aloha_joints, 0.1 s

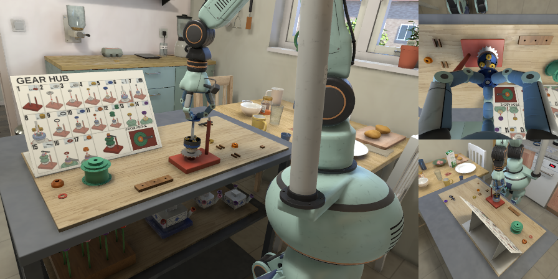R joints -20 4 127 -4 40 -31, 324 123 176, 1 1 -100, 58 81 1, 15, tips 0 -17 131, 13 7 132, -13 7 131. Torso joints 264. Base. Camera -295 715 466, 62 -68 -39, -71 -70 8
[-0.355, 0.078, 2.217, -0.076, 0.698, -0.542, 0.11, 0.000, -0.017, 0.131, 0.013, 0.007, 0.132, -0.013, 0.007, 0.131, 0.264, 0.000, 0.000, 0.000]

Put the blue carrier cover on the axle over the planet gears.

[-0.350, 0.128, 2.240, -0.082, 0.624, -0.537, 0.00, 0.000, -0.008, 0.126, -0.001, -0.001, 0.121, 0.002, 0.000, 0.120, 0.264, 0.000, 0.000, 0.000]
